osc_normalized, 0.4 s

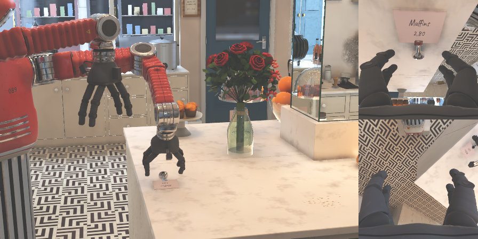R 498 56 306, 0 0 -100, 0 100 0, 126, tips 18 -74 147, 18 74 147, -18 74 147, -18 -74 147. L 428 401 48, -30 30 -91, -71 -71 0, 99, tips 18 57 147, 18 -57 147, -18 -57 147, -18 57 147. Camera 1429 -926 604, -56 80 -23, 82 57 -1

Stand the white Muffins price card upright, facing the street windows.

[0.000, 0.000, 0.000, 0.000, 0.000, 0.000, -1.00, 0.000, 0.000, 0.000, 0.000, 0.000, 0.000, 0.000, 0.000, 0.000, 0.000, 0.000, 0.000, 0.041, -0.041, -0.005, 0.000, 0.000, 0.000, -0.57, 0.000, 0.000, 0.000, 0.000, 0.000, 0.000, 0.000, 0.000, 0.000, 0.000, 0.000, 0.000]
